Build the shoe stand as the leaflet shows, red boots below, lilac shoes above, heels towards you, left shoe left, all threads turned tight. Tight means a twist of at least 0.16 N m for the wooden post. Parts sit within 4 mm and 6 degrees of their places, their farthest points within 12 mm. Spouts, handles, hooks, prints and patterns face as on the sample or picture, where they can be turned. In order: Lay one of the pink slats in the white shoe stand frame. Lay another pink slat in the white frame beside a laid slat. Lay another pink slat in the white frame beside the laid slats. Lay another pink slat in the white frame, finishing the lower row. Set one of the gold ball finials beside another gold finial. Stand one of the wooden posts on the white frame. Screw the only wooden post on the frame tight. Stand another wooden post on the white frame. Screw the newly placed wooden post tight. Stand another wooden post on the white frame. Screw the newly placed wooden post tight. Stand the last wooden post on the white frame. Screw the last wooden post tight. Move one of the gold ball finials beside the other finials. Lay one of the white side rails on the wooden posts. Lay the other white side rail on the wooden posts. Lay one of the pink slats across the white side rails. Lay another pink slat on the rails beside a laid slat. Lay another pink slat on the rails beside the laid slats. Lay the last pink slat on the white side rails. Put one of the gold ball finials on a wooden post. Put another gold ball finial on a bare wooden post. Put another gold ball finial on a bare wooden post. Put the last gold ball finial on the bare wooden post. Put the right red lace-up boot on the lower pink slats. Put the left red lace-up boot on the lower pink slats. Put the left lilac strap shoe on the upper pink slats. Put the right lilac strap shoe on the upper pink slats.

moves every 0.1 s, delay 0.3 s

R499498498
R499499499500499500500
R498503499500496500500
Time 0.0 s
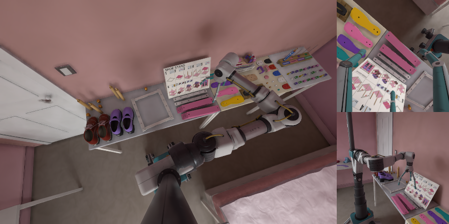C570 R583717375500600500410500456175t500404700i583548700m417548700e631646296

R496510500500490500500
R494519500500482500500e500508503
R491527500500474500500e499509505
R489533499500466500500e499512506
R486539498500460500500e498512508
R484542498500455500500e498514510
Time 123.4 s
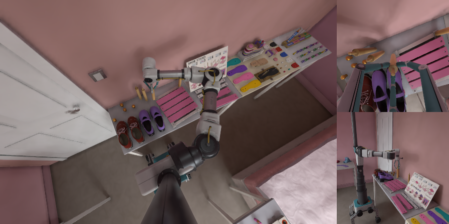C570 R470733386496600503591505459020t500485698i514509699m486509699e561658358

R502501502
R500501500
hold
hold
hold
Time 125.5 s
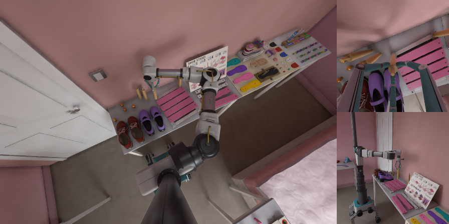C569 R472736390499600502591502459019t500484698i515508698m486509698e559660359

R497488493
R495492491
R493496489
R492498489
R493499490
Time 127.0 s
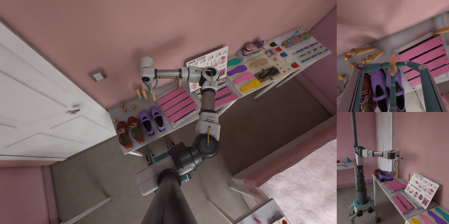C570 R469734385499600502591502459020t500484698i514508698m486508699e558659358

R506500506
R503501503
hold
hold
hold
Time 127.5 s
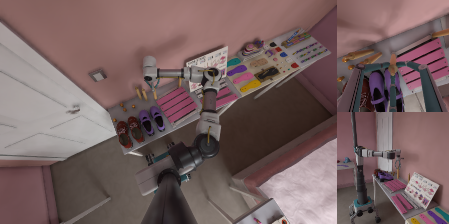C570 R472735389497600504591504459020t500484698i514508698m486508699e561659358

R500500499
R500501499
R500502499
R500503499
R500504499
R500505499
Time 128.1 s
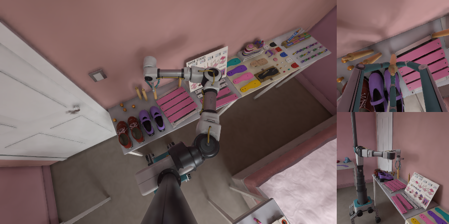C570 R472736389497600504591504459020t500484698i514508698m486508699e561659358

R499506499
R499508498
hold
hold
hold
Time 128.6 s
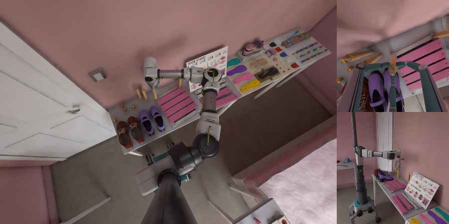C569 R472737390497600504591504459020t500484698i514508698m486508698e561660358

R501503498
R501499498
R501495498
R500492498
R499490496
R497489494
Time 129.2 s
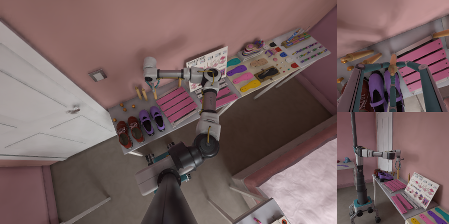C569 R472737390497600504591504459020t500484698i514508698m486508698e561660358

R495492491
R493495490
R492498489
R493499490
R495500492
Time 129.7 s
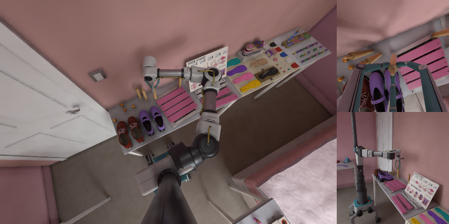C570 R471734388497600504591504459020t500484698i514508698m486508699e561659358

hold
hold
hold
R502500502499500500500
R505500506
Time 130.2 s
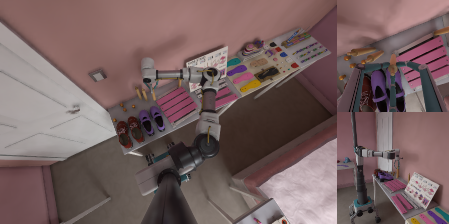C570 R469734385497600504591504459020t500484698i514508698m486508699e560659358

R507500509
R507500509
R505500506
R503501503
R501500500
hold
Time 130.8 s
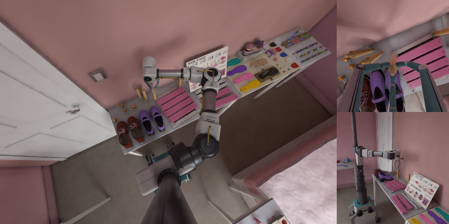C570 R471735388497600503591503459020t500484698i514508698m486508699e561659358

hold
R501498500
R501497502
R502497502
R501498501
hold
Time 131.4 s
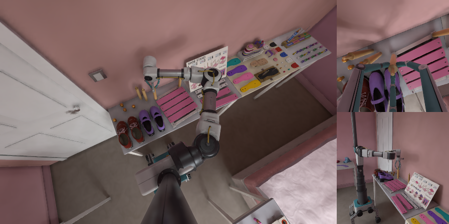C570 R472735389497600503591504459020t500484698i514508698m486508699e561660358

hold
hold
R499500498
R499502498
R499503498
R499503498499499501500
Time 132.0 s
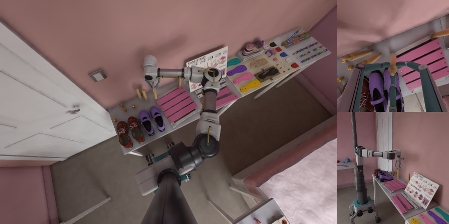C570 R473735390497600503591504459020t500484698i514508698m486508699e561660358

R499504499
R499505499
R500507499500500500500
R500507498
hold
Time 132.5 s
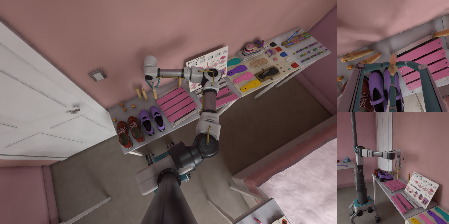C570 R472737390497600502592504460020t500484698i514508698m486508699e561660358

hold
hold
R500500500500512500500t500520493i470483485m531482484e501497500
R500500499500524500500t500517495i474485488m528485487
R500500499499542501500t500514496i477486490m525486489
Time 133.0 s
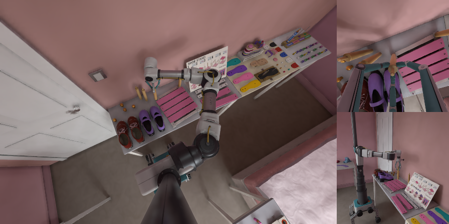C570 R472739390497600502592504460020t500484698i514509698m486508699e561662358

R500500499498555501500t500513497i479488491m523488490
R500500500498564502500t500512497i480489492m522488491
R500500500498568501500t500511497i481490492m521489491e499503500
R500500500498570501500m520489492
R500500500498570501500i482490493m519489492
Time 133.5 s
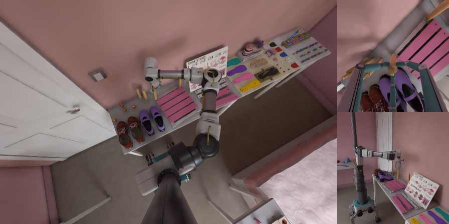C570 R472739390497600502556504417020t500483699i514508698m486508699e562662358

R500500500498570502500t500510497
R500500500498570502500e502505499
R500500499498570502500i482490493m518489492
R500500499498570502500
R500500499498570502500i483491493e499505500
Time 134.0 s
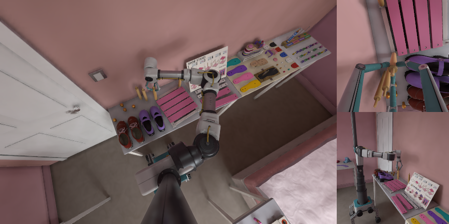C570 R472739390497600503463501407021t500483699i515508698m486509699e562664358

R500500500497570502500
R500500500497570502500
R500500499498570502500e499504500
R499500499498570502500
R499500499498569502500
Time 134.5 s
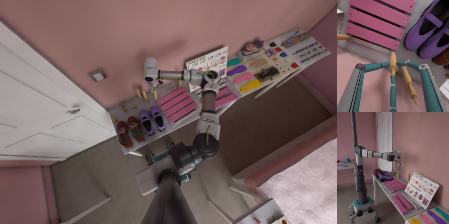C570 R472739390497600502405498470021t500484699i515509698m486509699e562665358

R499500499498569502500e502504499
R499500499498569502500i481492493m516489493
R499500499498569502500
R499500499498569502500
R500500499498570502500e501506499
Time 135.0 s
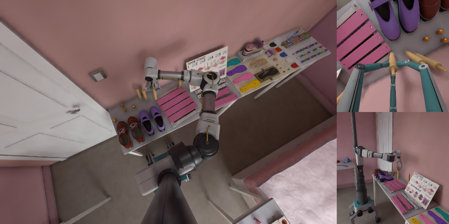C570 R472739390497600502428496569021t500483699i516508698m486508698e561667358

R500500499498570501500
R499500499498570501500
R499500499498569502500e501505499
R499500499498569502500
R500500499499569502500i483492494m517491493
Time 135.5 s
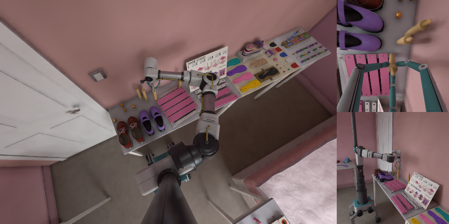C570 R472739390497600502518499598021t500483699i515508698m486508698e561669357

R499500499498569501500
R499500499498566501500e500506499
R499500499499548501500
hold
hold
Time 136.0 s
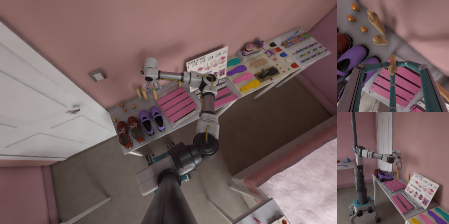C570 R472740390497600502591502541021t500483699i515508698m485508698e561672357

R499500500500503500500
hold
hold
hold
R499495499499498498500t500505499i492496497m509495497
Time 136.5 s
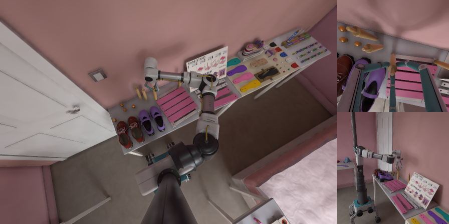C570 R472739390497600502598503518021t500483699i514508698m485508698e561672357

R499490499498496497500t500499500i500500501m501500500
R498490499498492497500i501500500m499501500
R499491498499488499500t500499500i501501500m499501500
R499495497500480500500t500499499i502501499m499501499
R500497498500470500500t500497500i502501500m498501500
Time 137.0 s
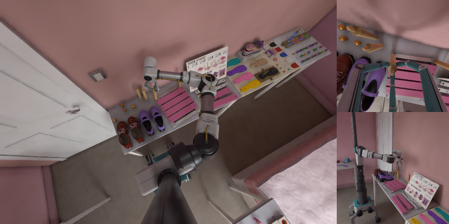C570 R473739390499600500598501520023t500481699i515509699m484508699e560671357

R499498499500453500500t500493500i506503500m494504500
R499499499500439500500i506503501e500494501
R499499498500429500500i505503501m496503501
R500499498501425500500
R500499498501424500500
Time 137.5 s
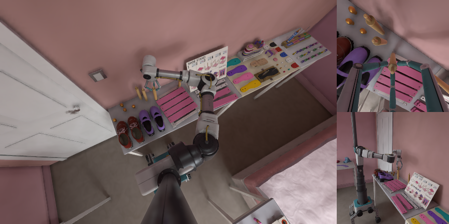C570 R472737389499600499576501565037t500474699i521512699m478512699e559670357

R500499499501423501500t500499501e503496500
R500498499500423500500
R500498499500423500500
R499499498500423500500e499495501
R499499498500423500500
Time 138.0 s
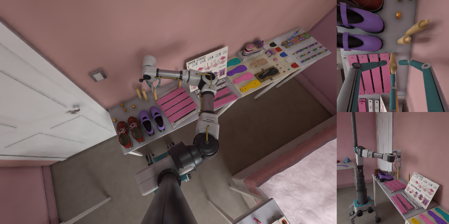C570 R472737389499600500490500600041t500473700i523513699m477513700e559668358

R499499498500423500500
R500499499501423500500e502496500
R500499499501423501500
R500498499501423501500
R499498499500423500500
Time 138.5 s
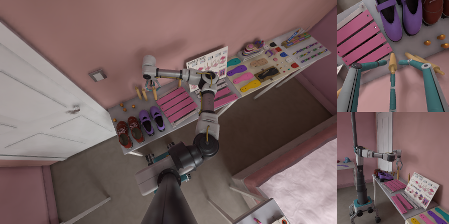C570 R472737389500600499404500527041t500472700i523513699m477513700e559666358

R499498498500423500500e498495501
R499499498501423500500
R500499498501423500500
R500499498501423500500
R499499499500423500500e501495500
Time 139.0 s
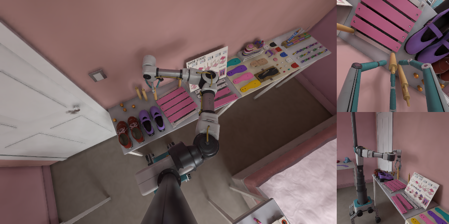C570 R472737389499600499431499428041t500472700i523513699m477513700e559664358

R499499499500423500500
R499498499500426500500
R500498498501447500500
R500499498500470500500
hold
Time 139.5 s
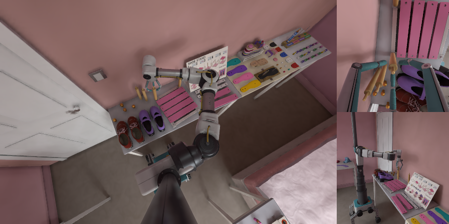C570 R472737389500600499521499402041t500472700i523513699m477513700e559663358

hold
hold
hold
R499498499501501500500t500507500i495497500m505497500
R499498499501503500500t500512500i490494500m510494500
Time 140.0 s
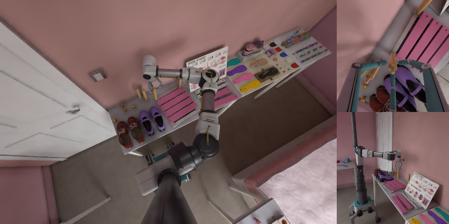C570 R472737389500600499555499417041t500472700i523513699m477513700e559663358

R500498499500505500500t500504499i495497499m505497499
R500498499500508500500t500509497i489494497m511494497
R500499499500517500500t500505499i496498499m504498499
R499499499500528500500t500510498i490495497m510494497
R500499498500544500500t500513496i484491494m516489494e501501500
R500499498500557500500t500514495i481491493m518487492
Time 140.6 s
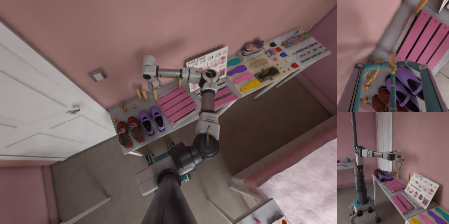C570 R472737390500600499547500412023t500482699i516509699m484510699e559663358

R500499498500565500500m517487493
R499498498500569500500t500513496
R499498498500571500500e499503500
R499498499500571500500
R499499499499572500500
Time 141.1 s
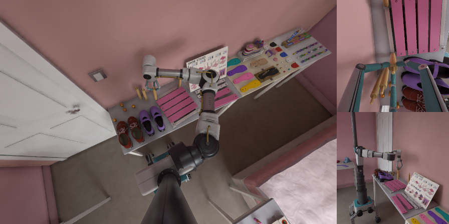C570 R472737389499600500473500404021t500484699i515508699m485510699e559664358

R499499499499572500500e499503500
R499499499499572499500i481493493
R499498498500571499500
R499498498500571499500e502502499
R500498499500571500500
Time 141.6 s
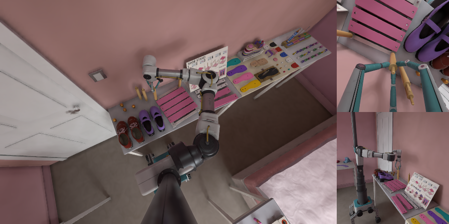C570 R472737390499600499404499471021t500484699i515508699m486510699e559665358

R500498499500572500500
R500499499500572500500
R499499499500572500500e500503500
R499499499500571500500
R499498499500571500500
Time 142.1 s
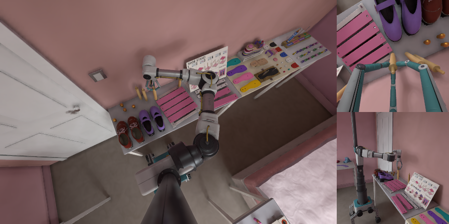C570 R472737389499600500425500566021t500484699i515508699m486510699e559667358

R500499499499571500500i480494493m516487493
R500499499499572500500e501504499
R500498499499572500500
R500498499500572499500
R500499499500571499500
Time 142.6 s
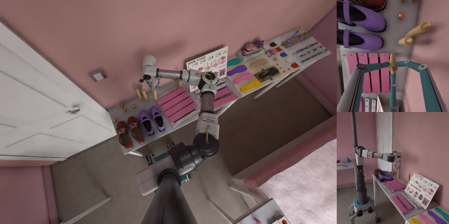C570 R472737389499600499515501599021t500484699i515509699m485509699e559668358

R500499499500571499500e500505499
R500499499500568500500
R500498498500549500500
R500498498500528500500i482493494m517488493
hold
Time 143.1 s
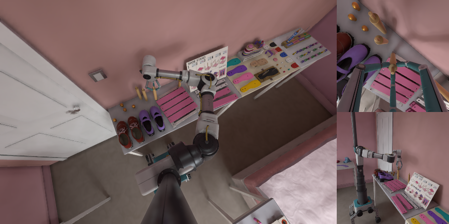C570 R472737390500600499587501549021t500484699i514509699m485509699e559670357

hold
hold
hold
R500498498500498500500t500507498i491496497m509494497
R500498498500496500500t500501500i500500501m500500501
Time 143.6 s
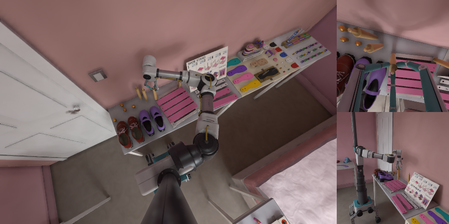C570 R472737389499600499598501517021t500484699i514509699m485509699e559671357

R500499498500493500500t500499500i501501500m499500500
R500499498500489500500t500499500i501501500m499501500
R500499498500480500500t500498499i501501499m499501499
R500499499500470500500t500498500i502501500m498501500
R500499499501453500500t500492500i507503500m494503500e501495501
R499499499501439500500m494503500
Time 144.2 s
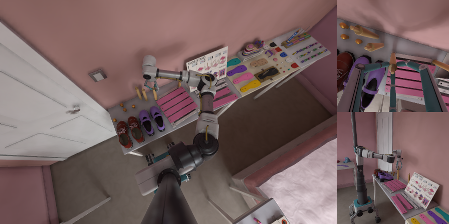C570 R472737389499600499596501526026t500481699i516511699m483510700e559671357

R499498499501429500500
R499498499500425500500
R499498498500423500500e500493501
R499499498500422501500
R500498499500422501500
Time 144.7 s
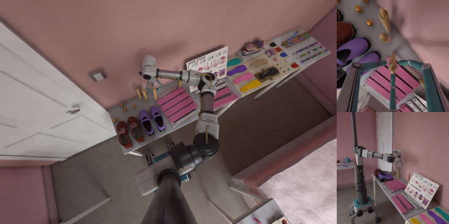C570 R472737389500600500562500579041t500473699i523514699m477514699e559669357

R500499499500422501500
R500499499501423500500e502496500
R499499498501423500500
R499498498501423500500
R499499498500422500500e502494500
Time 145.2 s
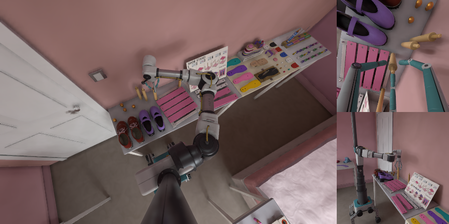C570 R472737390499600499459500591041t500473699i523514699m477514699e559667358

R500499499500422500500
R500498499500422500500
R500498499501422500500
R500499498501422500500
R499499498501423500500e501496500
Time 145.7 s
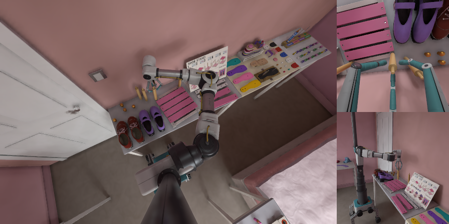C570 R472737389499600499400499494041t500473699i523514699m477514699e559665358

R499499498500423500500
R499498499500423500500
R499499499500422501500
R500499499500422501500e502497500
R500499498501426501500
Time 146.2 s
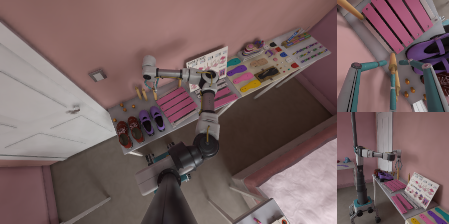C570 R472737389500600500459500409041t500473699i523514699m477514699e559664358

R500498498501447500500
R499498498501470500500
hold
hold
R500499499
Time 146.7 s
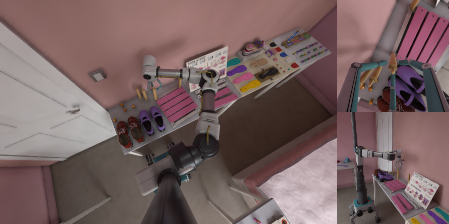C570 R472737389499600500552500414041t500473699i523514699m477514699e559663358

hold
hold
R500499498500501500500t500505500i496497500m505497500
R500499498500503500500t500510500i491494500m509494500
R500499498500505500500t500511500i490494500m510494500
R500499499500508500500t500503499i495498499m505497499
